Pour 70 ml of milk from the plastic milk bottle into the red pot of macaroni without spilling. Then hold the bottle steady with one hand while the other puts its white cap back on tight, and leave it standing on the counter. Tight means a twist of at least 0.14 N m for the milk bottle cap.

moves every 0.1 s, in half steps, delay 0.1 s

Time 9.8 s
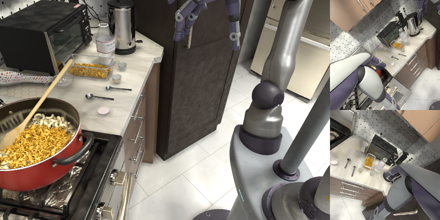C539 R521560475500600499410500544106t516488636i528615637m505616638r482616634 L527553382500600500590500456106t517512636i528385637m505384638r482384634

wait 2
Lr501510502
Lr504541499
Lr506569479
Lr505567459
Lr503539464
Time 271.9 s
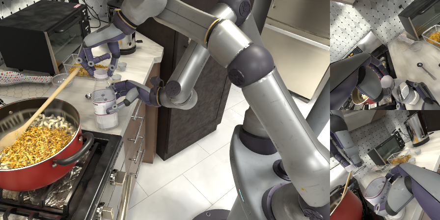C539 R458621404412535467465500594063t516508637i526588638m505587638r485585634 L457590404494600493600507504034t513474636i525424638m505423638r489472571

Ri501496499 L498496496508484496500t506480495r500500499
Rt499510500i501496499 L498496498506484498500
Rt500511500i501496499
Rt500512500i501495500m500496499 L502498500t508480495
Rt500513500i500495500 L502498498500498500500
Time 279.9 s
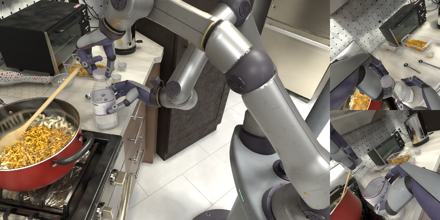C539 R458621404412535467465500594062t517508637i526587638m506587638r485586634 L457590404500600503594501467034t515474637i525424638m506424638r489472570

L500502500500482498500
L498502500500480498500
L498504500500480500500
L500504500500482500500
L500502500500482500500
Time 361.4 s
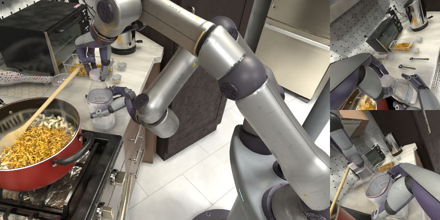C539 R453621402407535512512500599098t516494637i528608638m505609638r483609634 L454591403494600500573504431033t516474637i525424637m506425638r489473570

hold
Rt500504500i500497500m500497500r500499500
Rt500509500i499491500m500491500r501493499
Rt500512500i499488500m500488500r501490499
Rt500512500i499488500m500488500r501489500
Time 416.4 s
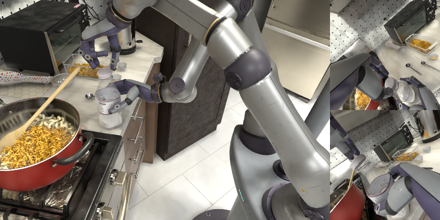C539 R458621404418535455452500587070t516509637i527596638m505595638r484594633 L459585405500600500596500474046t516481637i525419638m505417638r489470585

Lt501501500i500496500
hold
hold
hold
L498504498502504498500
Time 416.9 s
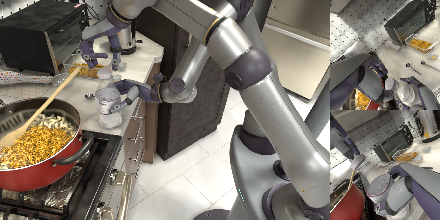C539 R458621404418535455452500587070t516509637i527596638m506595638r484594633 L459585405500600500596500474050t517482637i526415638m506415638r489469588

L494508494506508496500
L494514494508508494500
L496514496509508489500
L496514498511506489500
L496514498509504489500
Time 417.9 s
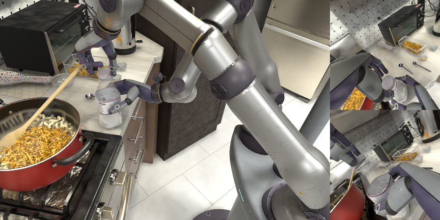C539 R458621404418535455452500587070t516509637i527596638m505595638r484594633 L458590405513598512593492465050t517482637i526415638m505415638r489469588

L502502500t500494500i499506500m500505500
L502504500
Lt500494500i499507500m500505500
Lt500495499i499507499m500505500
Lt500500499i500504499m500505500
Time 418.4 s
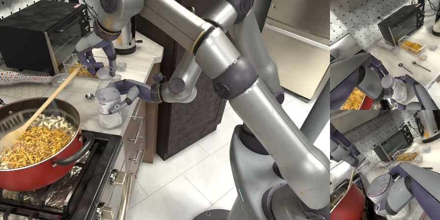C539 R458621404418535455452500587070t516509637i527596638m505595638r484594633 L459590405513598512593492465037t517476637i525422638m505421638r489469588

Li500501500m500505500
Lt500499500i500501500m500499500
Lt500494499i500503499m500500499r500500499
Lt501490499i500505499m500502499r500502495
Lt501490499m500504499
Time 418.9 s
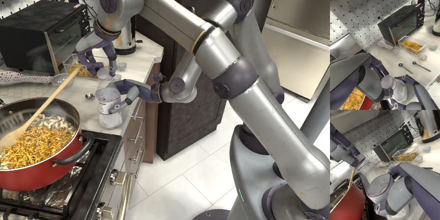C539 R458621404418535455452500587070t516509637i527596638m506595638r484594633 L459590405513598512593492465036t516476636i525424638m505423637r489470587

Li500505499m500504499r500501495
Li499506499m500505499r500501495
Lr500501495
L500500502498500504500t500491498r500501495
L504498502497500510500r500501495
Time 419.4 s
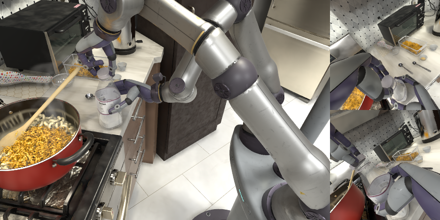C539 R458621404418535455452500587070t516509637i527596638m505595638r484594633 L458590405512599511593492465035t517476637i525424638m506424638r489472578

L506498502495500512500r500501495
L506498504495500512500t501490498r500500495
L506498506495500510500r500500496
L506498504495500510500i500506498r500499497
L504500504494500508500
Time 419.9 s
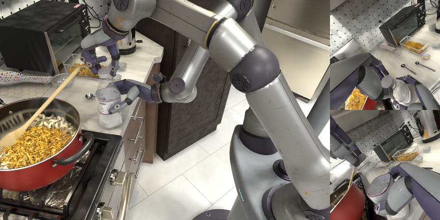C539 R459621404418535455452500587070t516509637i527596638m505595638r484594633 L459590405502600506594501465035t517475637i525424638m506424638r489472571

L504498502
L502498502498500502500
hold
hold
hold
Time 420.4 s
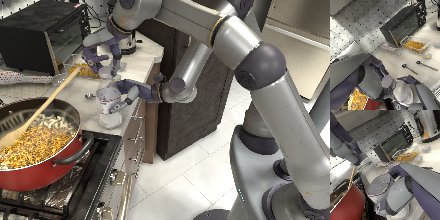C539 R459621404418535455452500587070t516509637i527596638m506595638r484594633 L460590406499600504594502465035t517475637i525424637m506424638r489472571

hold
L500500500498500502500
L502500500496500504500
L502500502496500504500
L500500502498500504500
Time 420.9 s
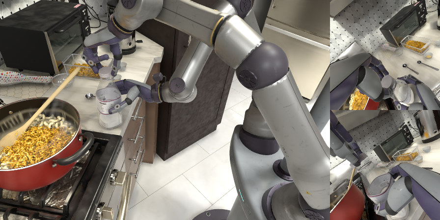C539 R459621404418535455452500587070t516509637i527596638m506595638r484594633 L460590406497600502594504465035t517475637i525424637m506424638r489472571

L500502502498500504500
L502502500
L502502500498500502500
L500502500
hold
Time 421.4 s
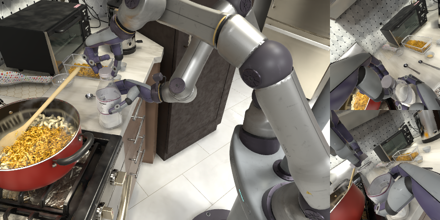C539 R459621404418535455452500587070t516509637i527596638m505595638r484594633 L460590406495600501594505465035t517475637i525424637m506424638r489472571

hold
hold
hold
hold
L500500500502500498500
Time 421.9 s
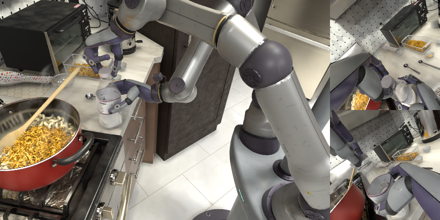C539 R459621404418535455452500587070t516509637i527596638m506595638r484594633 L460590406495600501594505465035t517475637i525424637m506424638r489472571

L500500500504500496500
L498498500
hold
hold
hold
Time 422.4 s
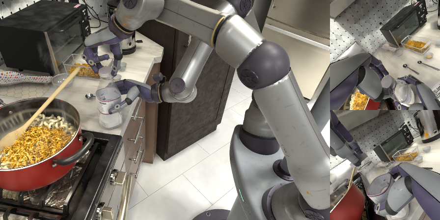C539 R459621404418535455452500587070t516509637i527596638m505595638r484594633 L460590406497600502594504465035t517475637i525424637m505424638r489472571

hold
L500500500502496498500
L500500500502490498500
L498500500500488498500
L500500500498490498500
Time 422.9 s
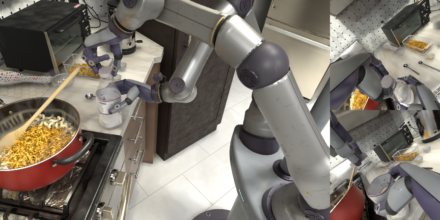C539 R459621404418535455452500587070t516509637i527596638m505595638r484594633 L460590406498600503596503471035t517475637i525424637m506424638r489472571

L500500500498494500500
hold
hold
hold
L500500500500494500500
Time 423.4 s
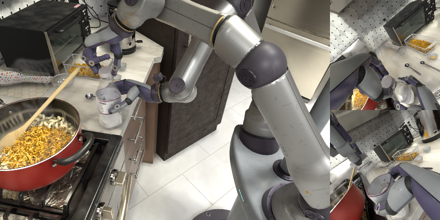C539 R459621404418535455452500587070t516509637i527596638m506595638r484594633 L460590406498600502596503473035t517475637i525424637m505424638r489472571

L500500502500490500500
L500500502500490498500
L500500500498490498500
hold
L500500500500498500500
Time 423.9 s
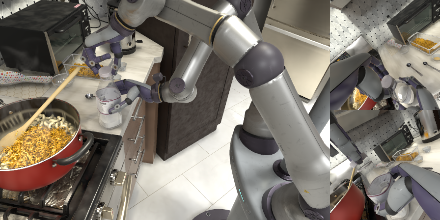C539 R459621404418535455452500587070t516509637i527596638m505595638r484594633 L460590406498600501598502481035t517475637i525424637m506424638r489472571

L500500500t501490498i500505500m500505498
hold
hold
L500500500498494500500
L500500500498490500500t500493499i500504499m500504499
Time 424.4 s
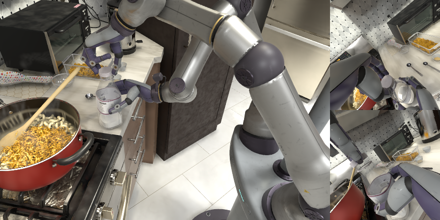C539 R459621404418535455452500587070t516509637i527596638m506595638r484594633 L460590406498600501599502484035t517475637i525423638m506424638r489472571

L500500502498490500500
L500500500500490500500
L500500500500492500500
hold
hold
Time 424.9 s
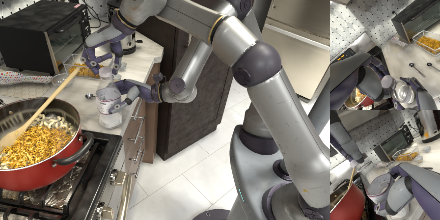C539 R459621404418535455452500587070t516509637i527596638m505595638r484594633 L460590406498600500600502491035t516476637i525424638m505424638r489472571

hold
L500502500500496500500
L500502500498492498500
L500500502498490498500
L500500502500488500500
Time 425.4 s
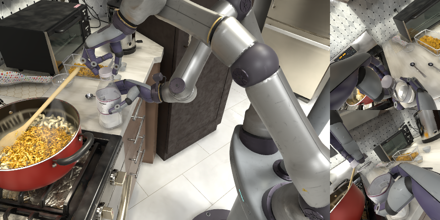C539 R458621404418535455452500587070t516509637i527596638m505595638r484594633 L460590406499600499600501496035t516476637i525424638m506424638r489472571

hold
hold
hold
L498500500498496498500
L498500500498490498500
